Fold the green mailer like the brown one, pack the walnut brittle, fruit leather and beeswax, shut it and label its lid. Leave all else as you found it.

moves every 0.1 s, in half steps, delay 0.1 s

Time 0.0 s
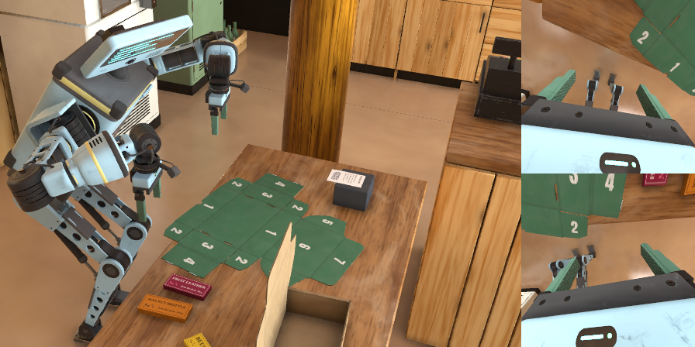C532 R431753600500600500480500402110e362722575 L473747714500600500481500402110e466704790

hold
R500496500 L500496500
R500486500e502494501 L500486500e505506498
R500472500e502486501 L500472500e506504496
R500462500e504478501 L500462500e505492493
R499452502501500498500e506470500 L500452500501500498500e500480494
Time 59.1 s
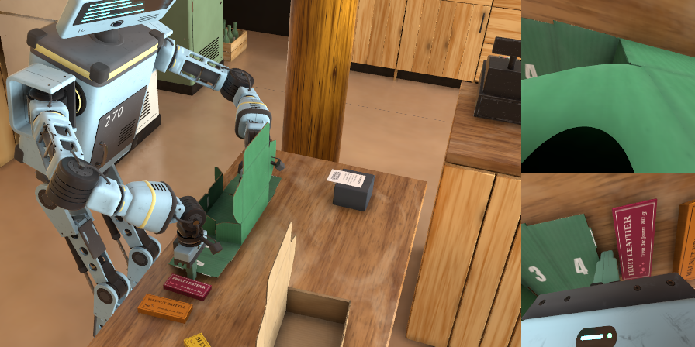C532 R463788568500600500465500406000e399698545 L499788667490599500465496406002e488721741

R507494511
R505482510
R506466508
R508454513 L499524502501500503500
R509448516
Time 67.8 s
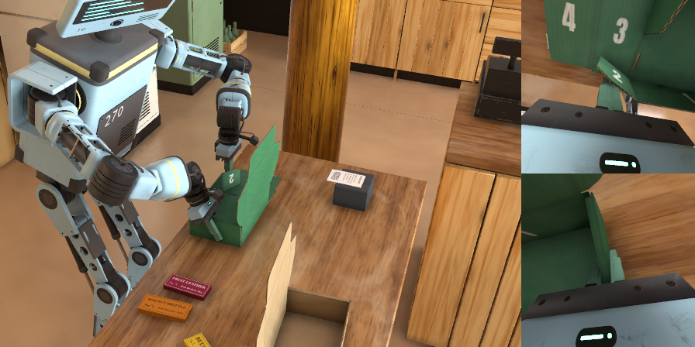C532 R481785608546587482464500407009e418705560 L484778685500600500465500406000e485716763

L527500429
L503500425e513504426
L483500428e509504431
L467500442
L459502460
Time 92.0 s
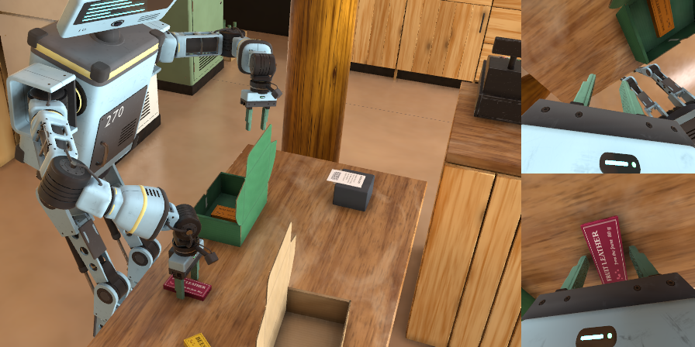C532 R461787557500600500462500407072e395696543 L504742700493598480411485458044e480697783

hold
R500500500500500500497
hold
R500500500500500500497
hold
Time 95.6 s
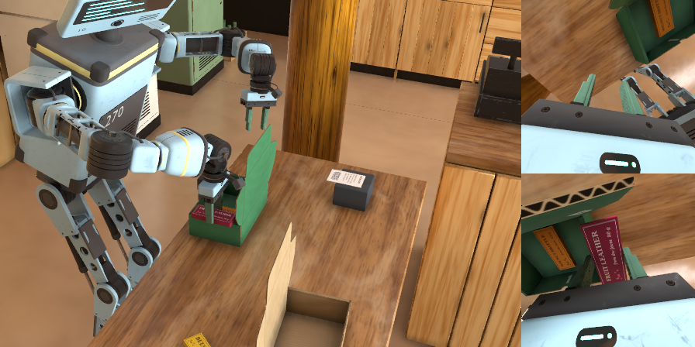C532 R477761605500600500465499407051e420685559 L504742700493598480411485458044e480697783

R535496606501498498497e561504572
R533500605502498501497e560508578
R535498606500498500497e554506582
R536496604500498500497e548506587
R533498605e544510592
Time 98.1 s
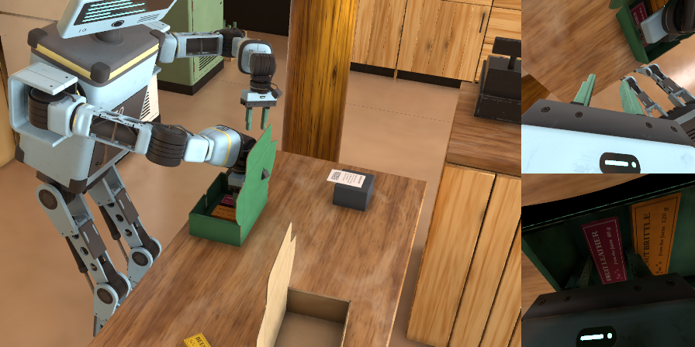C532 R494787655500600500467500406060e444704604 L504742700493598480411485458044e480697783

hold
hold
R500476500
R497432501
R496400499
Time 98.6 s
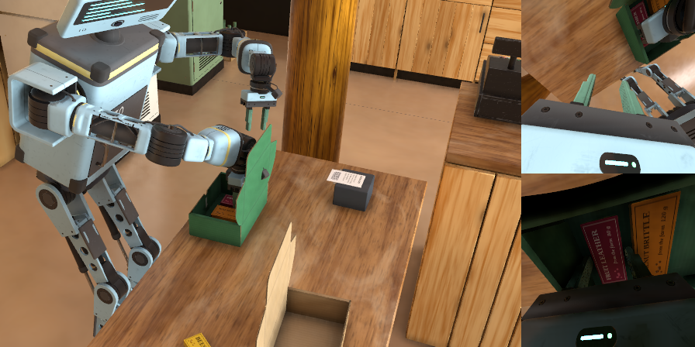C532 R494785655500600500467500406059e444703603 L504742700493598480411485458044e480697783

R494392494e501434473
R487412472500504500500e495440460
R476442441498510499500e481456434
R465474412498512499503e468474415
R461490399498514499500e458482407
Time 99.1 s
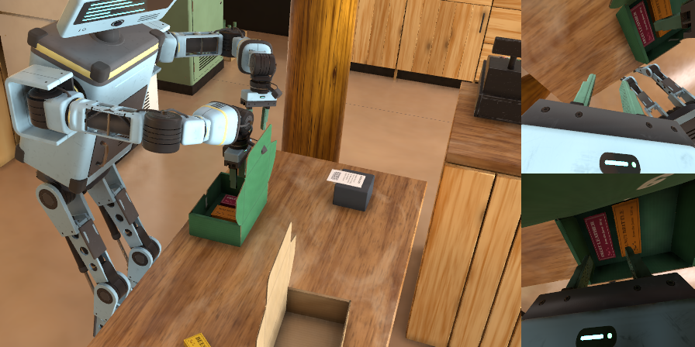C532 R491762649501600499464500407059e443688592 L504742700493598480411485458044e480697783

R462498398498514499500e453486411
R463500400498514499500e449488416
R463498400498514499500e444488419
R460500397498514499500e438492423
R462498398499514497503e434492428
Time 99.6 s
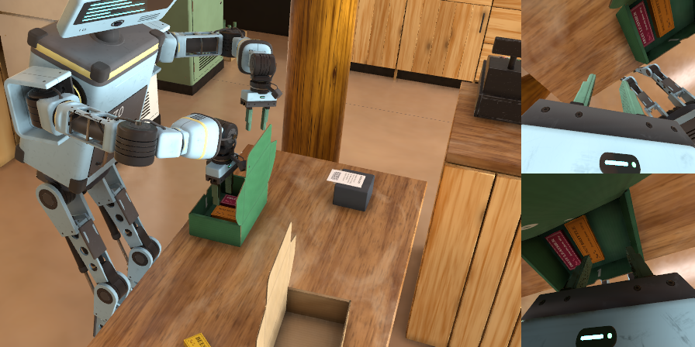C532 R480760622502600498452499412062e430684569 L504742700493598480411485458044e480697783

R464498398499516497500e430492433
R464502398496516499503e428496439
R469498396496514499500e429494448
R476502394498514499500e433498455
R485506393498514499500e439502464
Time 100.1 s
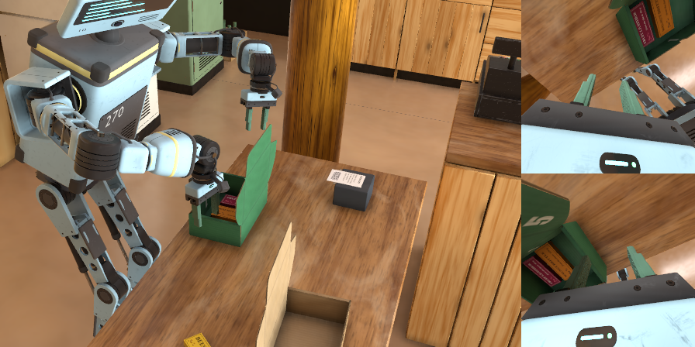C532 R470760595504600495441499420066e411683551 L504741700493598480411485458044e480697783

R495506392497514497500e449504471
R502506392497514497503e457504478
R504510393498516499500e465508484
R509506391497516497500e470506488
R505512389496514499500e478508490
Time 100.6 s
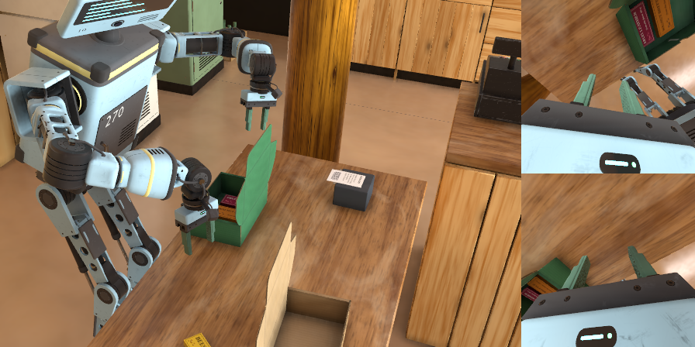C532 R468761566506600493430499428069e397684544 L504741700493598480411485458044e480697783

R506508392496514499500
R506508392499514497503
R508508393497514497500
R506508392497516497500
R506508392497514497500e513508505
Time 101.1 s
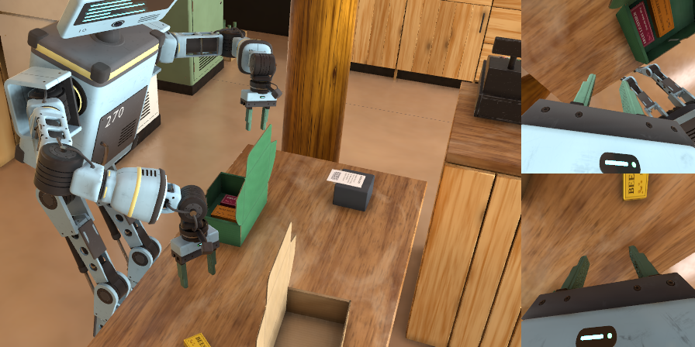C532 R470764536506599491421499438072e393687542 L504742700493598480411485458044e480697783

R506508392497514497500
R508506393497514497500
R504506417498512499503
R503504461
hold
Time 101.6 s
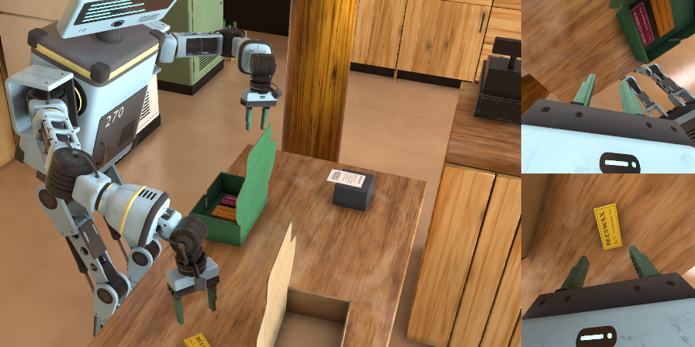C532 R471766509507599489414500449075e399691545 L504742700493598480411485458044e480697783

R499500502498500499500
hold
hold
hold
hold
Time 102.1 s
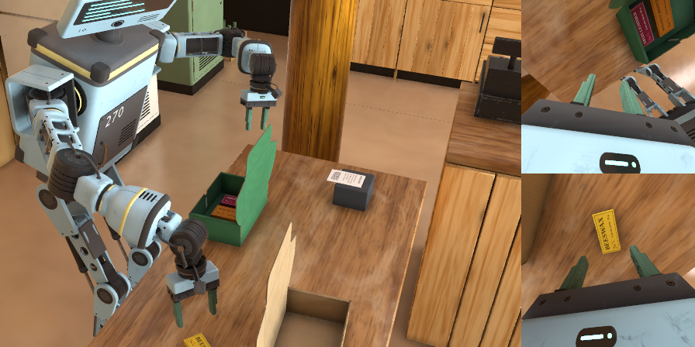C532 R471766508507599488414500450075e399691545 L504742700493598480411485458044e480697783

R501532498500500500497
R499564497500500500497
R499580496500500500496
R502574494
R502564494
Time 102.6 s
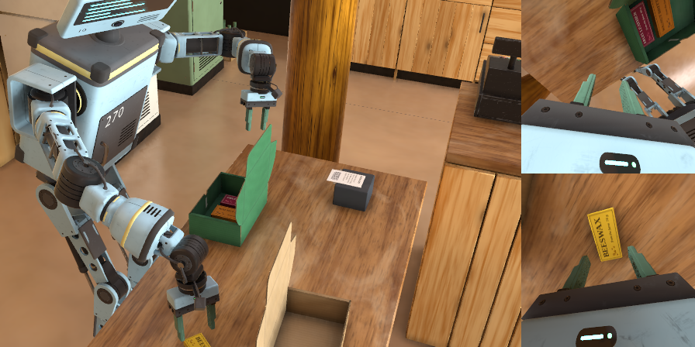C532 R471779507507599488414500450068e402698547 L504742700493598480411485458044e480697783

R501548496
R503524497
hold
R500500500
R498500499500500500497
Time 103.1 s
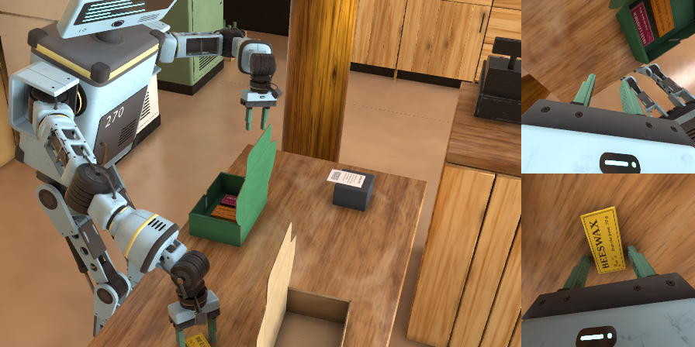C532 R471787506507599488414500450068e406705551 L504742700493598480411485458044e480697783

R500500500500500500497
R500500500500500500497
hold
R500500500500500500497
hold
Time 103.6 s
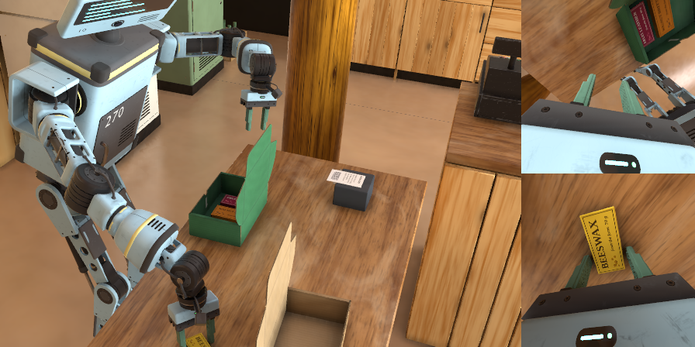C532 R471787506507599488414500450059e406705551 L504742700493598480411485458044e480697783

R500500500500500500497
R500500500
R500500500500500500497
hold
R500500500500500500497
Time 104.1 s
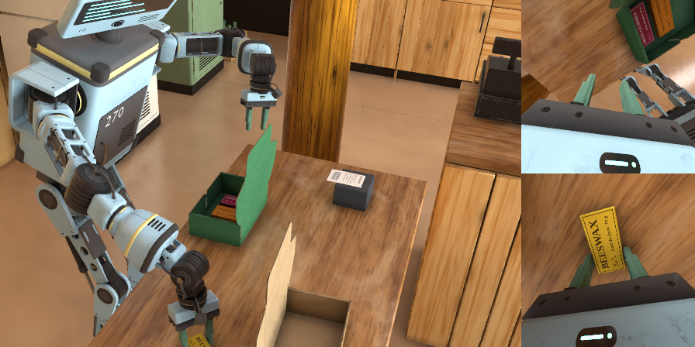C532 R471787506507599488414500450053e406705551 L504742700493598480411485458044e480697783

hold
R500500500500500500497
hold
R500500500500500500497
hold
R500500500500500500497
R500500500500500500497
R500500500500500500497
R500500500500500500497
R500500500500500500497
R500494500500500500497
R500470500500500500497e494474492
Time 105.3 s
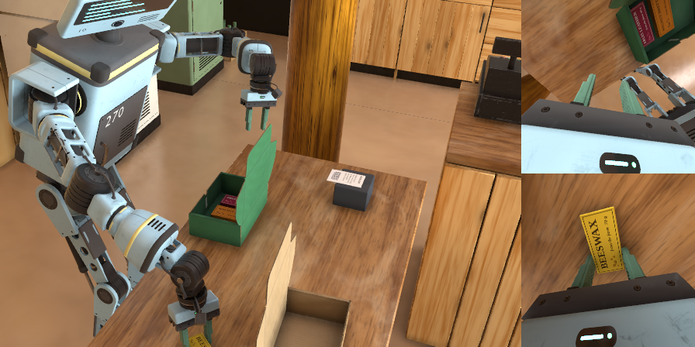C532 R471787506507599488414500450047e406705551 L504742700493598480411485458044e480697783

R501438498500500500497e485454482
R500408500500500500497e476442477
R497400508500498500497e469442474
R501406534500494500497
R495434568500488500497
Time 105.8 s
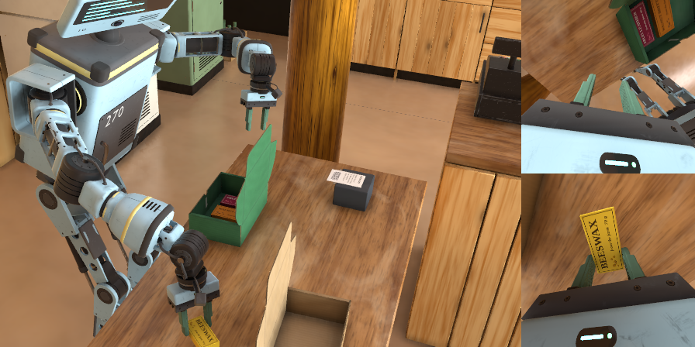C532 R471769507507599488414500449047e401693546 L504741700493598480411485458044e480697783

R495464594500484500497
R494486608502482501497
R496498615502480501497e481484493
R494496614500480500497e491484497
R493498616500480500497e498488499
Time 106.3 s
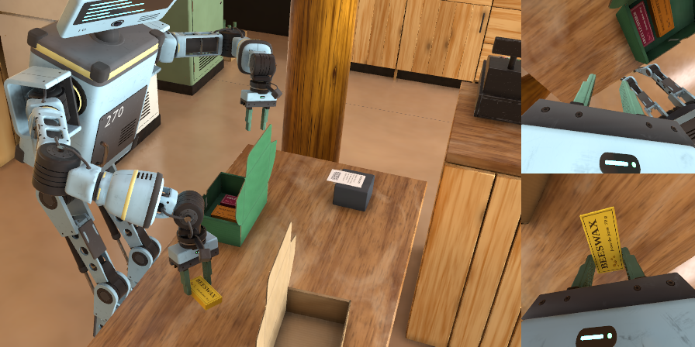C532 R470760531509599489422500437047e392685542 L504742700493598480411485458044e480697783

R493498616502480501497e506492502
R494500614502480501497e515496505
R496496613502482501500e521494507
R494498614502482501497e528494512 Le500494500
R492498614500480500500e533496514
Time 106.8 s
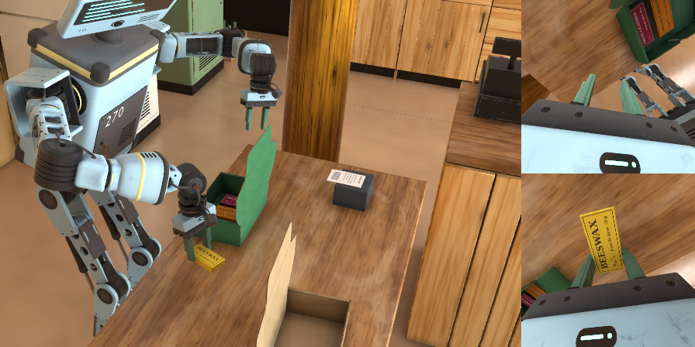C532 R469760562511599490435500424047e394683543 L504741700493598480411485458044e480697783

R496496613500480500500e542494519
R500502614502480501500e554498527
R512498612502480501500e562498534
R518498612500480500500e570500543
R522500612500482500500e575502552
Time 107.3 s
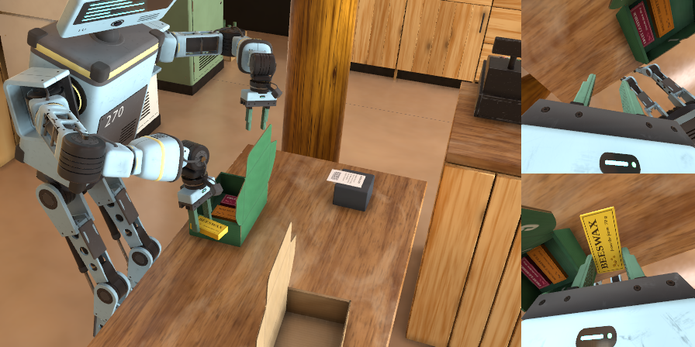C532 R469759592512599493450500414047e407682549 L504741700494598480411486458044e480696783

R529496610501482498500e573500557
R527502609502480501500e573504564
R526500600500482500500
R516500563500488500497
R507498524501496498497
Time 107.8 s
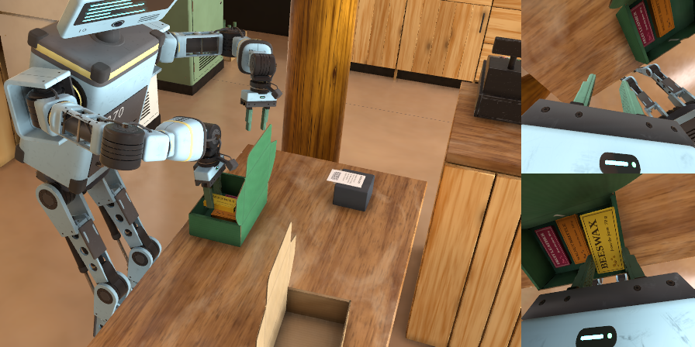C532 R476759621513599495465499406047e426683565 L504742700493598480411485458044e481697783

R500498500503500499497
R499500497502500501497
R501500498500500500497
R502500501500500500497
R500498500500500500497
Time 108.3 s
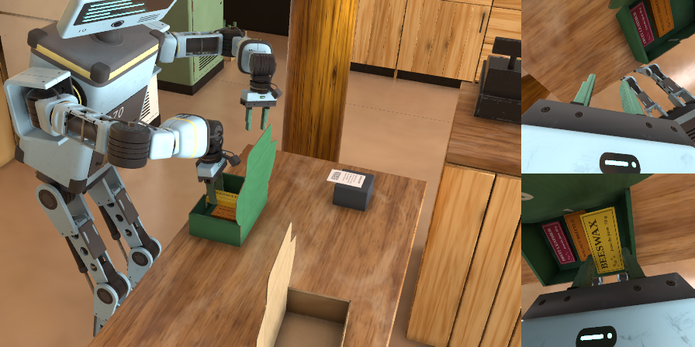C532 R477759624513599495467500406047e428683566 L504742700493598480411485458044e481697783

R500500500500500500497
R500500500500500500497
R503506499500500500497
R510532495500500500497
R515564493500500500497
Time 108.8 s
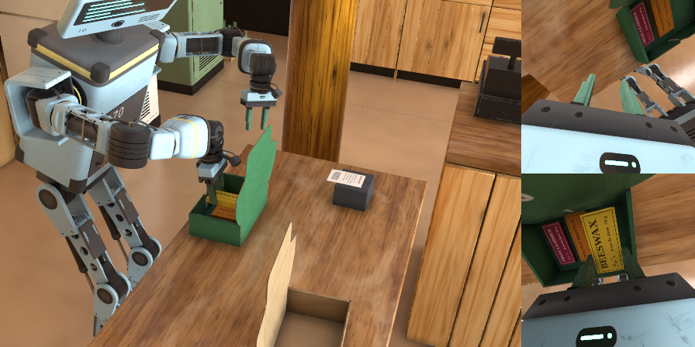C532 R478760624513599495467500406047e428684567 L504742700493598480411485458044e481697783

R510580495500500500497e509542512
R505578498501500498497e506540513
R500572500e504540512
R499562502e505536510
R500546500
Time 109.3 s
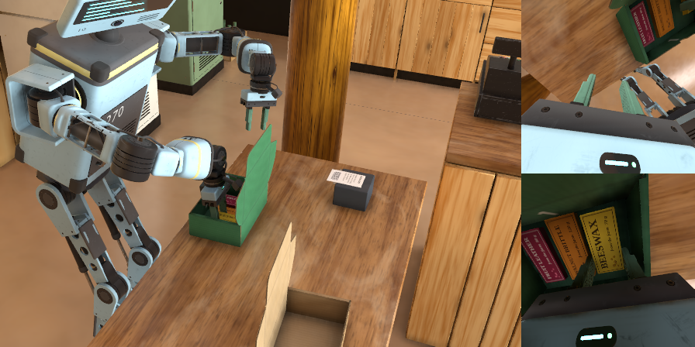C532 R479781623513599495467500406047e430694569 L504742700493598480411485458044e480696783

R500530500500500500510
R500514500500500500508
hold
hold
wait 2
R500492500
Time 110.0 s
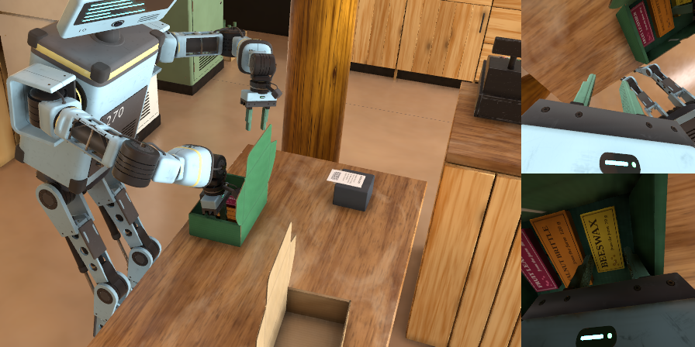C532 R480786623513599496467500406055e430699571 L504742700493598480411485458044e480697783

R498456499
R498418499
R496398499e491438482
R494400494500496500497e488436481
R491414471502484501497
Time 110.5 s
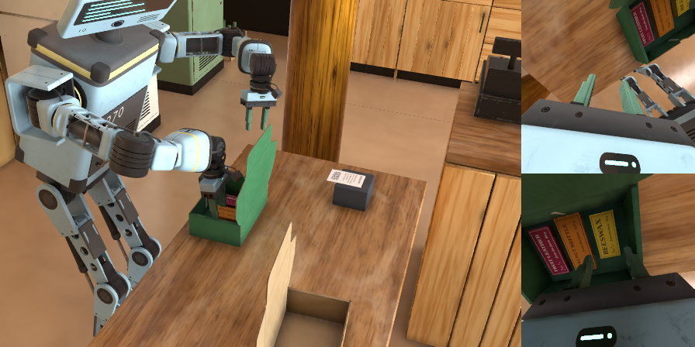C532 R479769623514599496468500405055e429690568 L504742700493598480411485458044e481697783

R486434450504474501497
R482450436506468500500
R481464432506466500500
R483472433506464500500
R485470433506464500496e437488457
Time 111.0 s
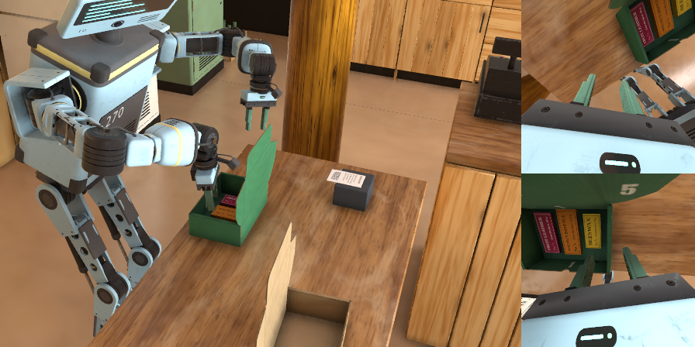C532 R474754608514599504493505400052e416681555 L504742700493598480411485458044e481697783

R483470433506464500500e440488464
R481470432506464500500
R481472432506464500500
R481470432506464500497
R481470432506464502500
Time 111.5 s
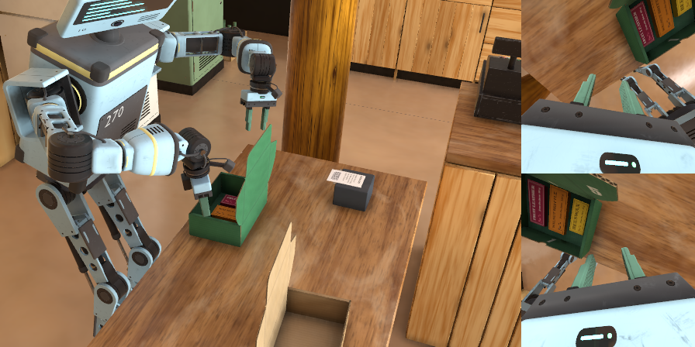C532 R469745590511598515526511404045e400680545 L504742700493598480411485458044e480697783

R482474436506468502500
R490484461504480501500
hold
R500500500
hold
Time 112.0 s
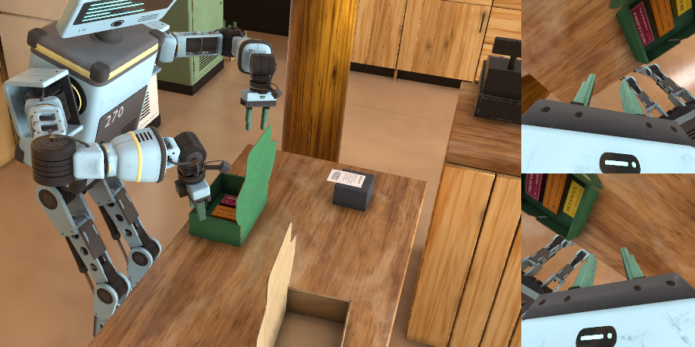C532 R466741580507598520544515411045e391680542 L504742700493598480411485458044e480697783

B499500501
B492498506
B480496515
B473494520
B477495517
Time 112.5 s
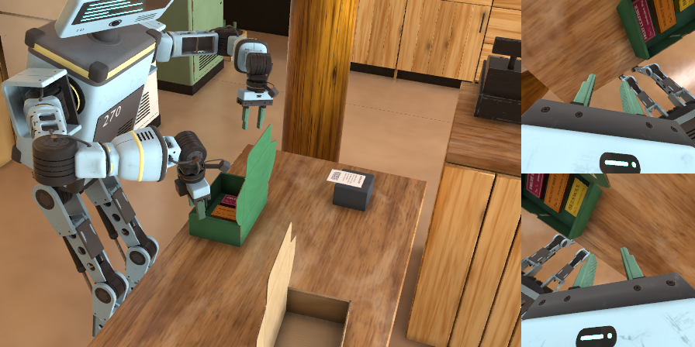C532 R466741582506598520545515412045e391680543 L501742703493598480412485456044e475697786

B489498508
R510504497500500500500
hold
hold
hold
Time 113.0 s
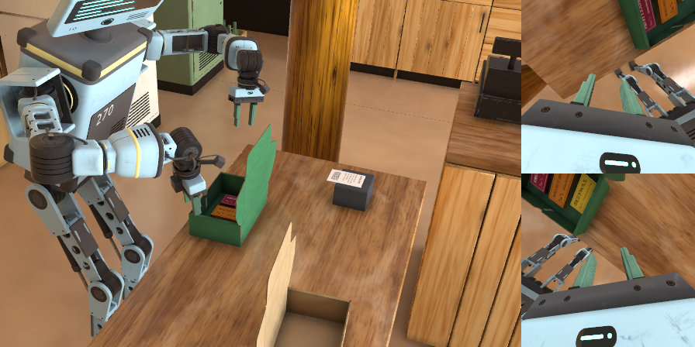C532 R463741586506598520548515414045e389680544 L494742708494598480413485453044e466697790

hold
hold
hold
hold
hold
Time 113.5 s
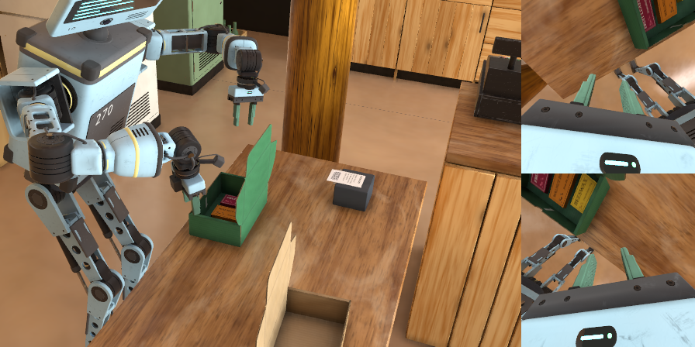C532 R462741586506598520548515414045e389680544 L493742708494598480413485453044e466697790

R518490504499486497500 L514490477499516497500
R537482509498474495500 L532482456499530496500
R547480510498468495500 L541478444500536494500
R547480510496468494500 L541478444501536492500
R545478511496468494500 L538476447499536491500
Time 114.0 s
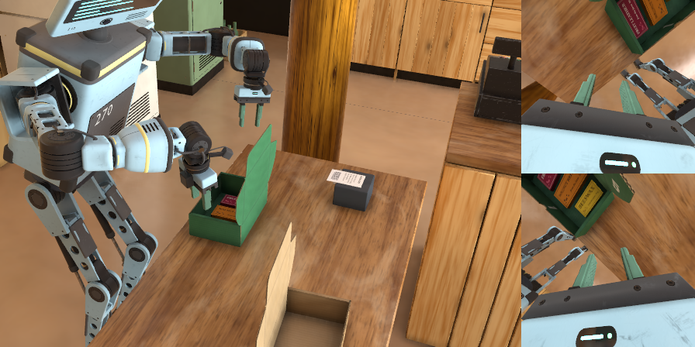C532 R469737588505598519564512424045e395679547 L500738699494598481404488473044e471697781

R543478511496468494500 L535478449498536493500
R545478511496468492500 L538478447498536493500
R547478510496468492500 L538478446500538494500
R545480510498468495500e538486530 L538478446501538492500
R545480510498468495500 L538478446499536491500
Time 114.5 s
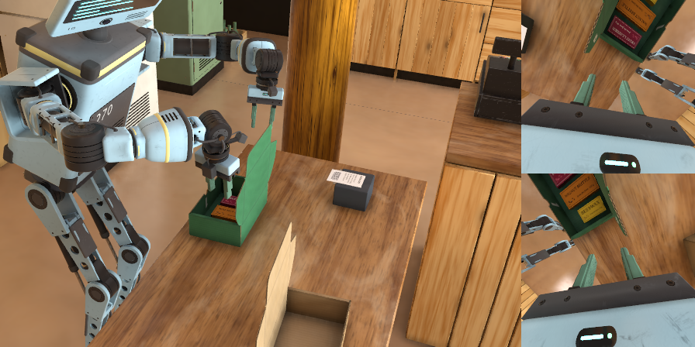C532 R482731591505598518584505446045e406678554 L509732685493598483400494507044e479694764

R545478510496468492500 L538476447498536493500
R541482510496470494500 L534480451500534494500
R525488507497482497500 L522486467499520496500
L508496490499506497500
R500500500
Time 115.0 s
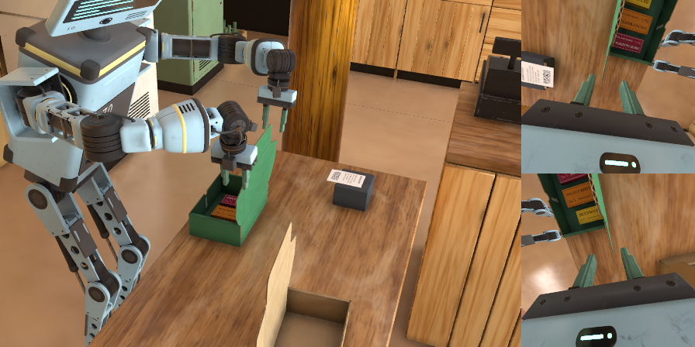C532 R491727593505599516594501467045e415676562 L517727673494598484405499533044e482690747

R499498502501500498500
L500500500500500500500
hold
R500506500 L501506498
R501534503 L499534497
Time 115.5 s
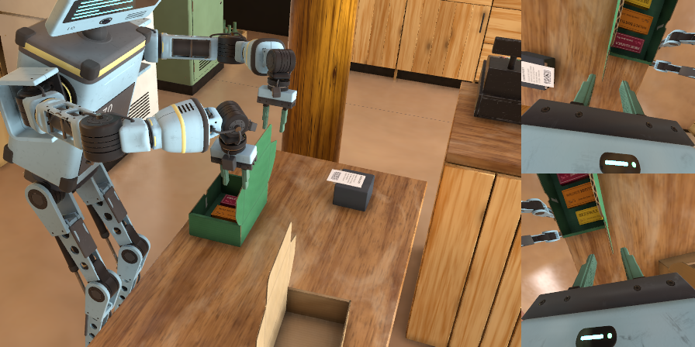C532 R491727593506598517594500467045e414676561 L517727673494598484406500533044e482690747

R502564507 L498564493e499524502
R504572512 L497572490
R504558512 L498556489
R501532509 L496532492
L497512497
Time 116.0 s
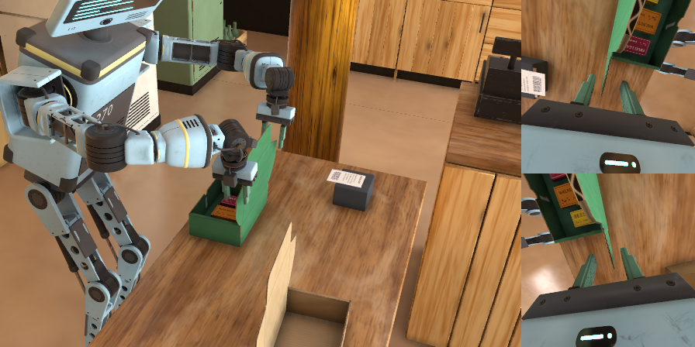C532 R492741595506598516594500467045e416683562 L517742671494598484405499533044e482696747

hold
R501500498500500500460 L500502500500500500460
R501500498500500500460 L500502500500500500460
R500500500500500500462 L500500500500500500464
hold
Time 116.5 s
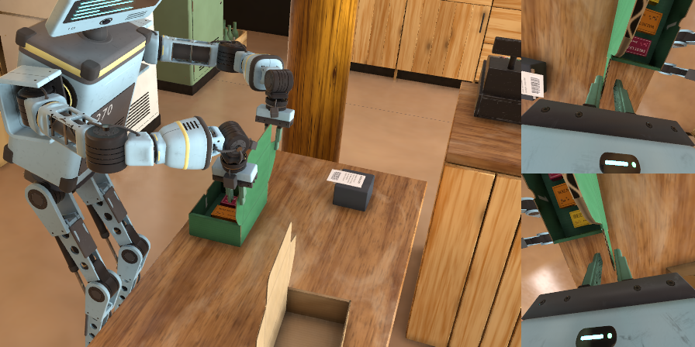C532 R492742595506598516594500467016e416683562 L516742671494598484405500533014e481697747

hold
hold
R500500500500502500500 L500498500500498500500
R495500502500516500500e495490496 L495498502500484500500
R490500505500530500500 L489498502500470500500
R487500508500536500500 L485500501500464500500
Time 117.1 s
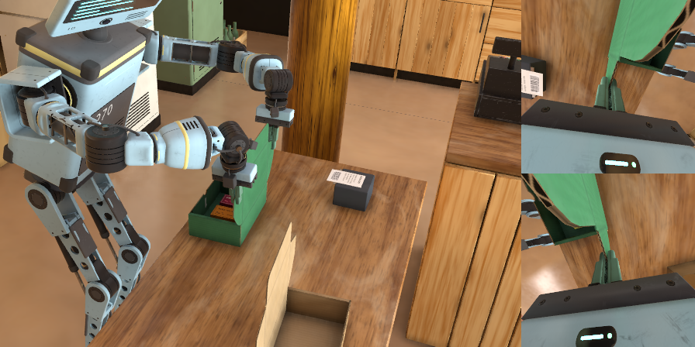C532 R491742595506598516593500463002e415683561 L516742671495598483404500528002e481697748

R487500508500536500500 L485500501500464500500
R488500509500536500500 L485498499500464500500
R490500509499538502500 L485498499501462503500
R490500509499538502500e495488496 L486500497501462503500
R490500511500538500500e495486496 L484500497500462500500
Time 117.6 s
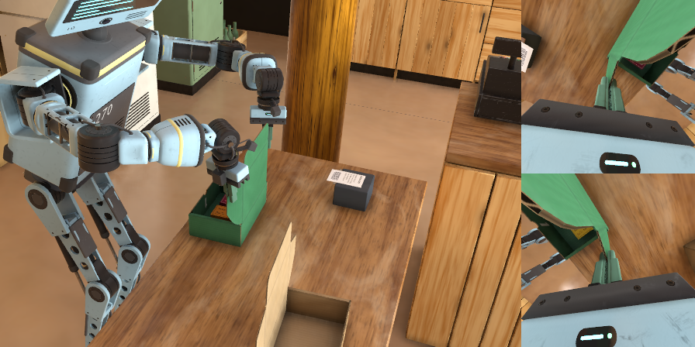C532 R488742597512598513575500434002e412681559 L512742672501598483400500494002e481698752

R490500511500538500500 L484500497500462500500
R492500512500538500500 L485500495500464500500e500494500
R493500513499538502500 L487500493502464501500
R493500513499536502500 L487498493502462501500
R493500513500536500500 L487500493500462500500
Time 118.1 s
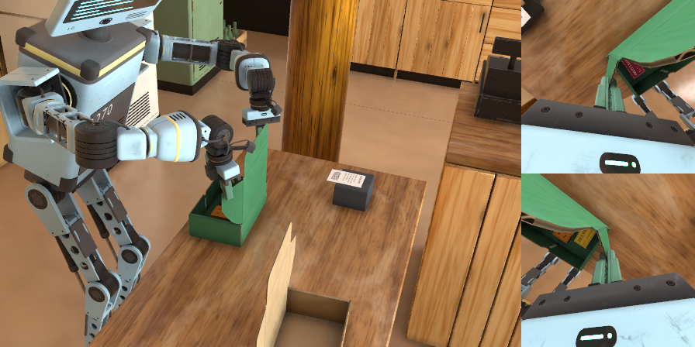C532 R486742600515598508547500412002e411679558 L509742671507598484408500461002e481698753

R495500513500538500500 L486500491500464500500
R495500513500538500500 L488500492502462501500
R495500513500536500500 L488500492500462500500
R493502514499536496500e504488506 L486502493499464497500
R490504518499536491500e501486503 L482504491496466492500
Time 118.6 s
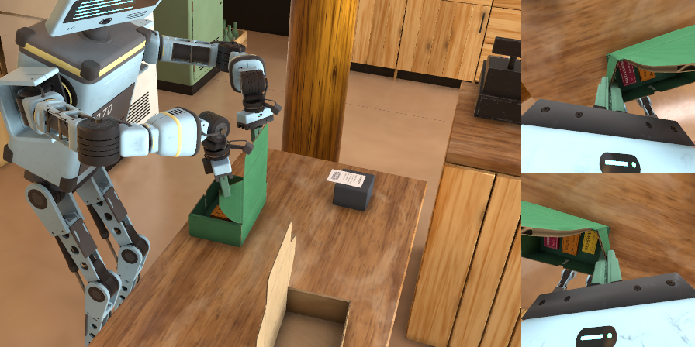C532 R484742604518598502515500401002e412678559 L506742669512598487427500432002e481699751

R490504518498536489500 L479504493495466490500
R488506517498534487500 L479506493493464489500e500502500
R490506518500534487500 L482506491493466489500
R491506518500536487500 L484508492491466488500
R491508518501534485500 L484508492491466488500
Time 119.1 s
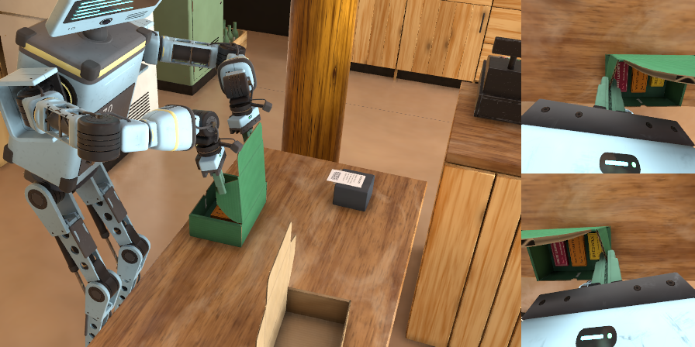C532 R482743608528596493483498402002e413675560 L501743667526596488453502412002e481700750

R490508516501532485500 L483508494489468488500
R485512514498524480500 L480514497490476481500
R479518512492514474500 L476520502488488475500
R473522510490506469500e499512497 L474526508488496468500
R474526508490502469500e501518498 L473528510489498466500
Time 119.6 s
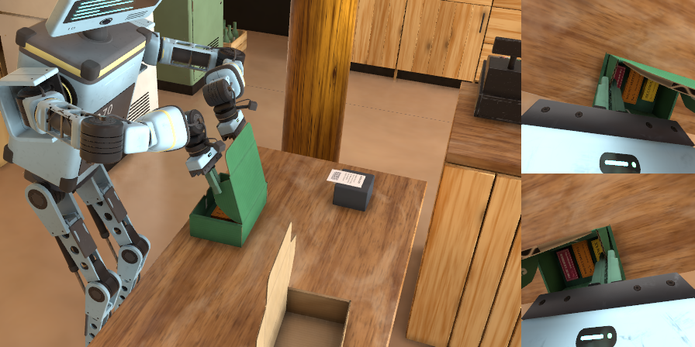C532 R478746612543589483460502409002e414677560 L496746666544589487475498403002e480704750

R476528508488500468500e504528499 L475530510489500466500
R476530507488500468500e509538505 L478532509489500466500
R480530508489500466500e514544509 L480534508489500466500
R483532507490502467500e516552514 L483536507489500466500
R485532505490502467500e517556519 L485536507489500466500
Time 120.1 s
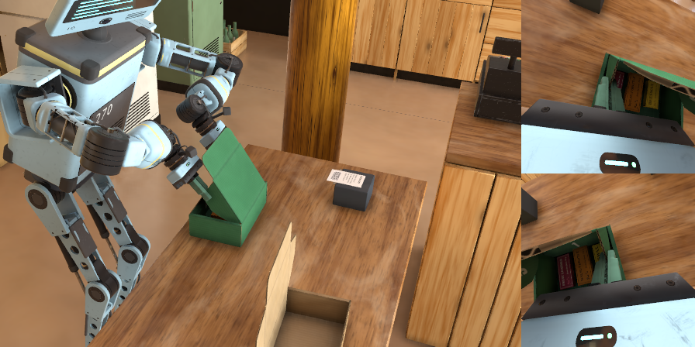C532 R472754614569568474461505408002e415686561 L489754668569569478474495404002e477713753

R487530506490500469500e514552520 L487534506490500469500
R492518504494500481500 L492524504492500480500
R497506501 L497510501
L500504500500500500500
hold
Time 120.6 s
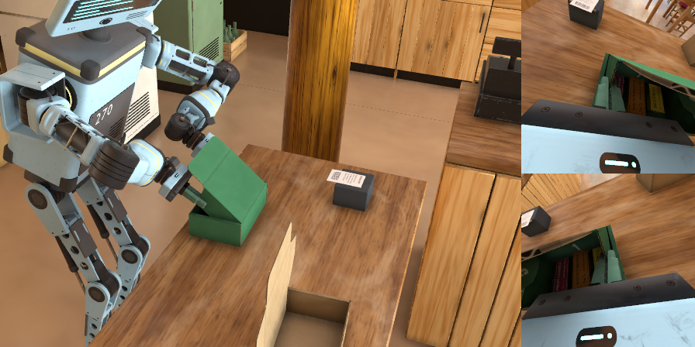C532 R469760615581550470462507408002e418697565 L486760669582550473473493404002e474720753

L499504502500500500519
L495500502
L490494503500500500515
L471480511
R500500500499500497500 L455470520497500503507e502496505
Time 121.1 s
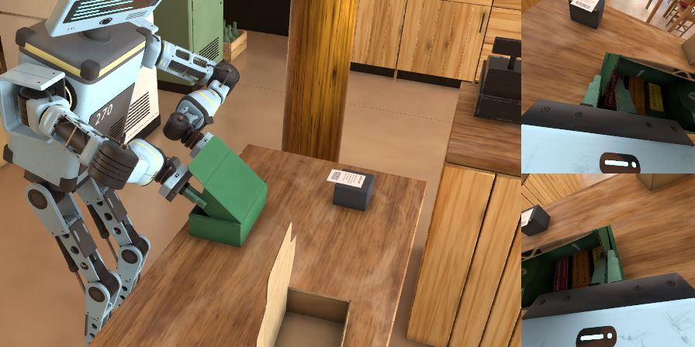C532 R469760615581551470462507408002e418696564 L485759670582550473473493404027e474721753

L468474531491502514500
L492484542483506524507
R501498503 L509490548479506531500
L511492546478506533506
L511490540479508531500
